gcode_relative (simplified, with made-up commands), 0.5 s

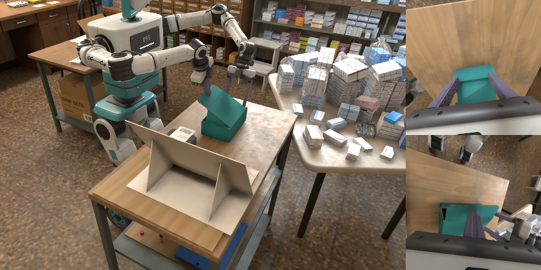R 461 25 172, -2 42 -91, -6 90 42, 0. L 535 169 82, 2 -35 -94, 100 5 1, 89. Base. Camera 1050 -1058 811, -40 71 -58, 86 51 3

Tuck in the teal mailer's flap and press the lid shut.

T1 G91 G1 X-41.2 Y36.3 Z-68.5
T2 G91 G1 X0.0 Y0.0 Z0.0 A0.0 B0.0 C0.0 S89.7
